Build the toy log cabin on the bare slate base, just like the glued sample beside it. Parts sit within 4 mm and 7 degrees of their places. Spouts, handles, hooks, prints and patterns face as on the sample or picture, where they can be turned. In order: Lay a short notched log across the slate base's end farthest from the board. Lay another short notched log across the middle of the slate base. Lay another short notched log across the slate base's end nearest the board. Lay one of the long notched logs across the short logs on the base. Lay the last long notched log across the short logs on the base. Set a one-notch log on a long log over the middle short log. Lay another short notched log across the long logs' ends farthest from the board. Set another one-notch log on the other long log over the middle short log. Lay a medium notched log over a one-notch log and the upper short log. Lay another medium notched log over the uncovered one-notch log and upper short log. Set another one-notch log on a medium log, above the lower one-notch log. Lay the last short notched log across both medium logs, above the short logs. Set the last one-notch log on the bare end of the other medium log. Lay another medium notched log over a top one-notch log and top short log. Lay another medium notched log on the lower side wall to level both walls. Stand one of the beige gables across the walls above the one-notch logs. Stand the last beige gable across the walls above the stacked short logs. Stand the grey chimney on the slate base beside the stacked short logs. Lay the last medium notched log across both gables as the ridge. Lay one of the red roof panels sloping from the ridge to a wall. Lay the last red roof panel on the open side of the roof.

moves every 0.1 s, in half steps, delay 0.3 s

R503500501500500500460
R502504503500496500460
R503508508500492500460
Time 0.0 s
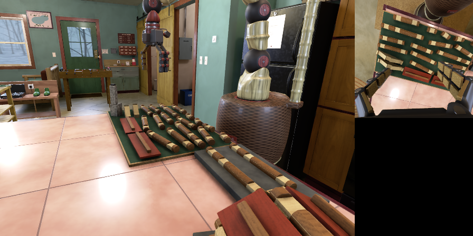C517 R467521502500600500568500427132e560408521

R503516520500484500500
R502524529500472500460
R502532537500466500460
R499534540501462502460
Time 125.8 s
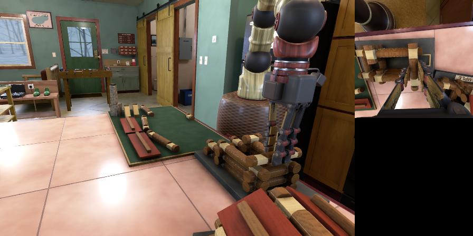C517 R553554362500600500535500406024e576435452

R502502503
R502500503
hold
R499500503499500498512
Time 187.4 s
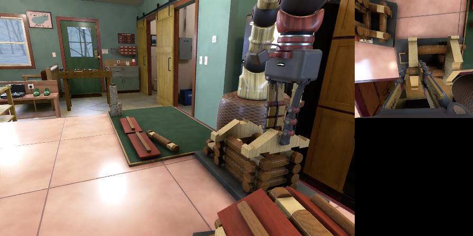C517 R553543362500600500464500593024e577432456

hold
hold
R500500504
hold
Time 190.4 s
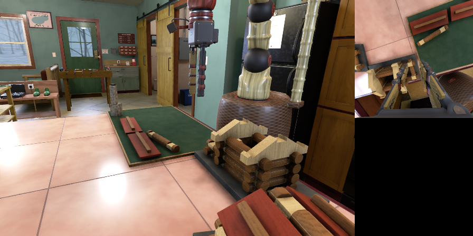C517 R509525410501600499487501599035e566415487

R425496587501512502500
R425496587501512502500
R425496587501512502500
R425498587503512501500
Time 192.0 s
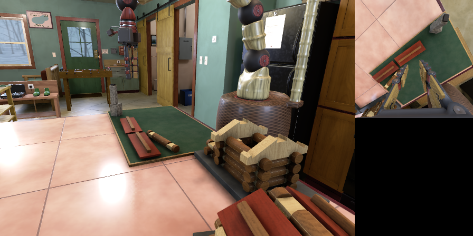C517 R443522483501600498521501598035e540419511

R431512583501512502500
R433516577501510502500
R443520567501510502500
R456524551501508502500
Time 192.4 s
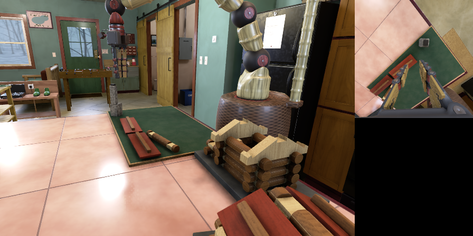C517 R427524501500600499529501596035e528425516

R476522529
R495518510
R503510501
R504506500
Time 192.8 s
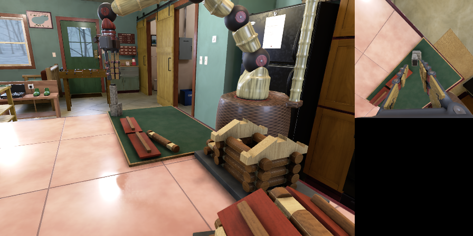C517 R415528514500600499535501594035e518434522

hold
hold
R502500499
hold
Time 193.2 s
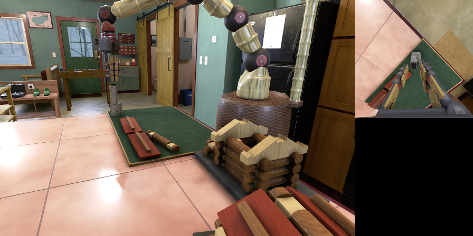C517 R415531514500600499535501594035e516435522

R504502500
R504514500500502500500
R507526500
R506540499
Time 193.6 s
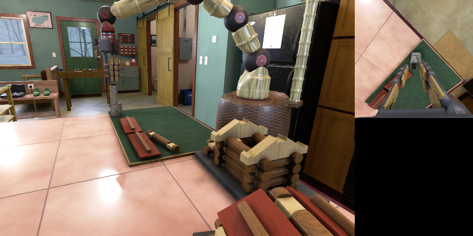C517 R414531514500600500535501594035e516435522

R504544500500500500465
R504536500
R504522500
hold
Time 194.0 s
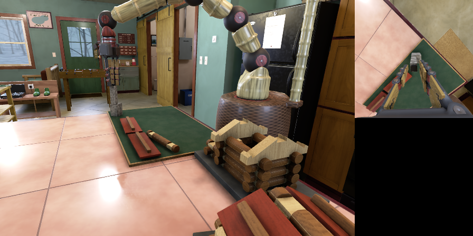C517 R415537514500600499536500593035e515437522

hold
hold
hold
hold
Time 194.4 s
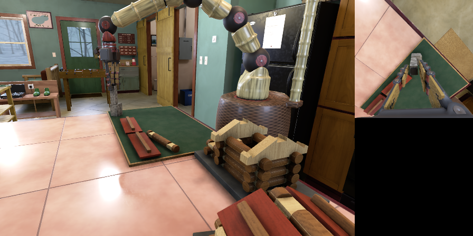C517 R415541514500600500536500593028e514438522

hold
R504500500
R506500499
R508500497
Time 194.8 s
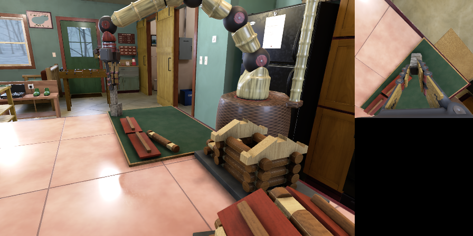C517 R415541514500600500536500593022e514438522

hold
hold
hold
R511488491
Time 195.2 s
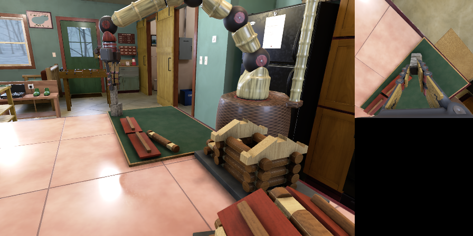C517 R415541514500600500536500593021e514438522

R520474478500498500500
R537458458501494502500
R553450441501492502500
R563448428500492500500
R569452422500492500500
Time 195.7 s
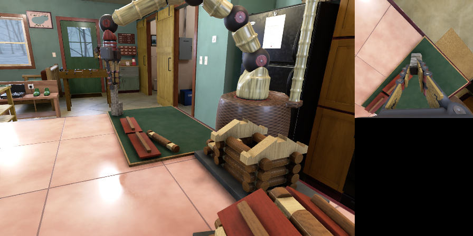C517 R417539512500600499536500593021e516436521

R570458419500492500500
R570458419500490500500
R570460419499490498500
R570460419499490498500
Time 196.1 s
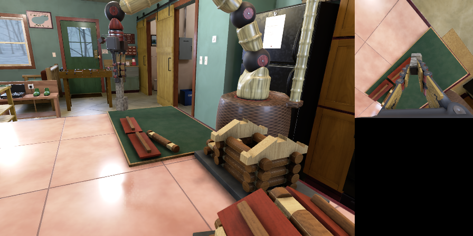C517 R429528497499600500530500595021e528426516

R571462418500490500500
R572464415500490500500
R572466415500490500500
R570466416498490501500
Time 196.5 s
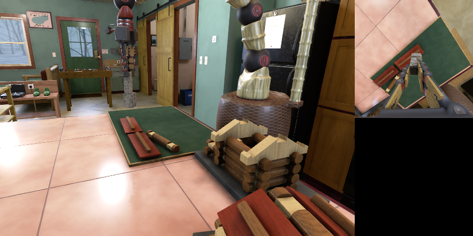C517 R443520480498600500523500597021e540419510

R571468418498490501500
R573468417500490500500
R572470415500490500500
R572472415499490498500
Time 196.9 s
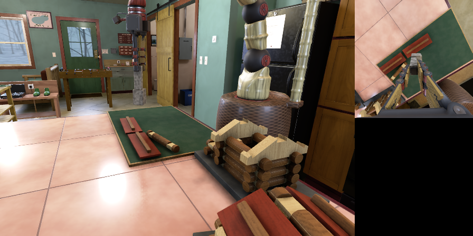C517 R458512462497600500516500599021e551414506

R572472415497490499500
R573472417498490501500
R573474417500490500500
R573476417500490500500
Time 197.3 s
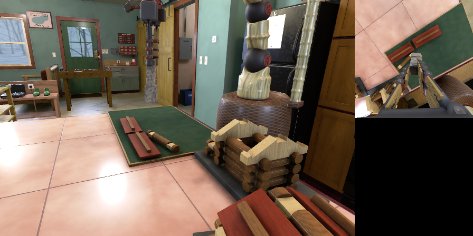C517 R473506444497600501509500600021e559411502

R572478415497490499500
R570478416497490499500
R571478418498490501500
R571480418498490501500
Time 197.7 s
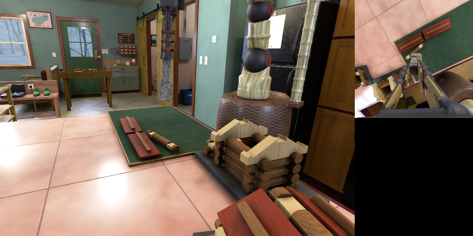C517 R489500426496600501501499600021e565410498

R573480417498490501500
R571482418499490498500
R571484418499490498500
R571488418498490501500
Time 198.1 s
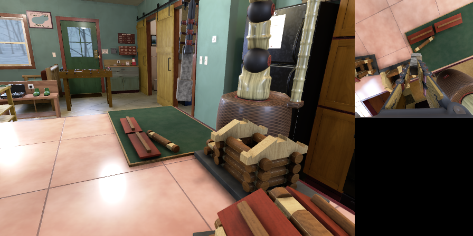C517 R505495407494600500494500600021e569410492

R574490418498488501500
R577490419498488501500
R576494417497490499500
R574498418497490499500
